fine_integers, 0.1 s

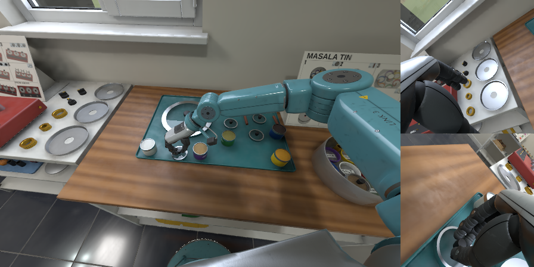R 478 7 31, 1 3 -100, 12 99 4, 10, tips 15 31 125, 24 55 126, 7 56 125. L 387 416 398, 0 0 -100, -100 0 0, 96, tips 15 12 123, 21 -106 124, 4 -106 125. Base. Head -11 50. Camera 169 -15 494, 62 -13 -77, -20 -98 0
47848,658,3105,1859,31248,549,956,1514,3117,12457,2402,5524,12568,665,5621,12533,38671,41554,39817,-22194,22221,-18,9600,1512,1195,12310,2121,-10564,12425,406,-10618,12530,0,0,0,-1994,8808

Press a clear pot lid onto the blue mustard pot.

47953,898,5502,1930,31243,550,0,1631,4212,12163,2306,5347,12425,613,5225,12403,38672,41552,39822,-22194,22221,-19,9600,1511,1195,12310,2121,-10564,12425,405,-10618,12530,-6,-17,-3,-1991,8808
